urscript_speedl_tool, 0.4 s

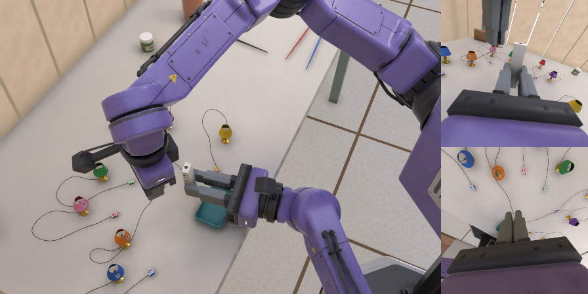R -117 666 432, -3 99 10, -49 -10 87, 7. L -51 704 467, -95 3 30, 29 -11 95, 19. Camera 774, -1 79 61, 100 1 0

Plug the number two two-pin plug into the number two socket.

speedl(in_tool([-0.006, 0.017, 0.062, 0.02, -0.11, 1.21]), a=5) # right
rq_move(255) # right
speedl(in_tool([0.000, 0.000, 0.000, 0.00, 0.00, 0.00]), a=5) # left
rq_move(255) # left
